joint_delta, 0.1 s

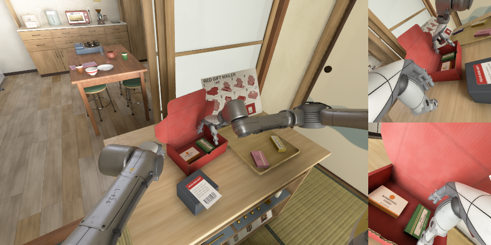R joints 55 26 -65 99 25 -82 73, 673 6 90, 1 1 -100, 100 9 1, 95, tips 10 -4 135, 26 109 136, 7 107 135, -12 46 60. L joints 39 82 -51 119 85 -32 -7, 594 314 153, 11 -14 -98, -64 75 -18, 30, tips 15 -28 134, 25 -74 136, 6 -73 135, -11 -44 71. Torso joints 704. Base. Camera 195 460 667, 67 -44 -60, -54 -84 1

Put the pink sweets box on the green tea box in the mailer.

R484539509616507433516503t499496499i500500500m500503500r501499507 L500500500501498499502500t500500500i500500500r500500499 B500500500
